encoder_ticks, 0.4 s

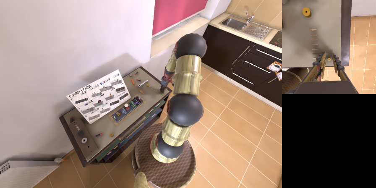R joints 39 21 34 94 0 30 -52, 449 -334 38, 0 0 -100, 22 -98 0, 25. Torso joints 253. Base. Camera 38 153 901, 47 -26 -84, -49 -87 0
2490,2290,2440,3119,2053,2391,1456,25,253,0,0,2048

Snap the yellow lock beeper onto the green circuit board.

2490,2291,2440,3118,2054,2392,1460,0,253,0,0,2048
